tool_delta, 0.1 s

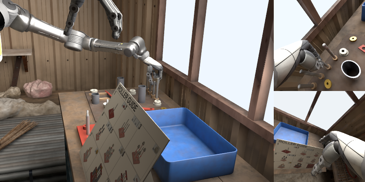R -110 99 718, 0 100 0, 100 0 -8, 104, tips 9 -10 133, 25 112 135, 7 113 135, -11 113 131. L 114 473 1480, 0 100 0, -100 0 7, 0, tips 17 -39 134, 17 -62 135, 7 -47 77, -11 -43 68. Base. Camera 569, 1 33 94, 100 -4 0

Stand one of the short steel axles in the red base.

R500500500 L500501476t501486495i502514495m500500498r500500498 B500500500
